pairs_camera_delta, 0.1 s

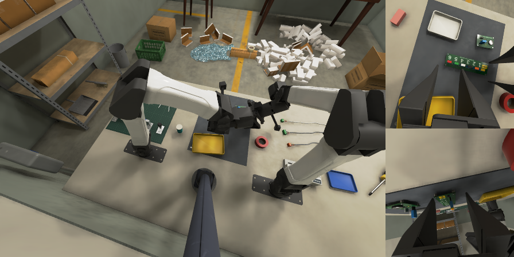R 272 -29 707, -69 27 67, -19 83 -53, 56. L 128 -81 627, 13 -10 99, 98 18 -11, 40. Camera 1448, 0 -49 -87

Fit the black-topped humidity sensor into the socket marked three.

R: position x=+20 y=-16 z=-25 rotation rx=+1.3 ry=+0.3 rz=+0.1 grip=-1 | L: position x=-4 y=+0 z=+1 rotation rx=+0.0 ry=-0.5 rz=+0.4
